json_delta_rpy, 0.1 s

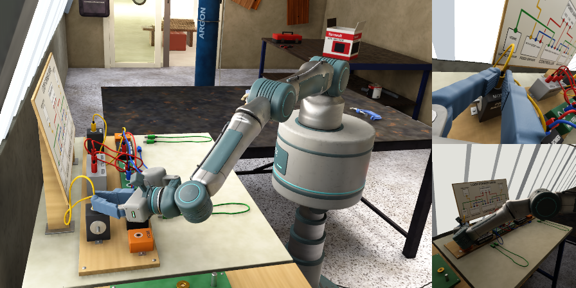R 756 456 113, 90 -39 -18, -39 -92 8, 9. Base. Camera 630 1396 655, -15 -91 -38, -99 13 7

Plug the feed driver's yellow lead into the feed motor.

{"arm": {"position": {"x": 0.2, "y": 0.5, "z": 1.5}, "grip": 0.00}}
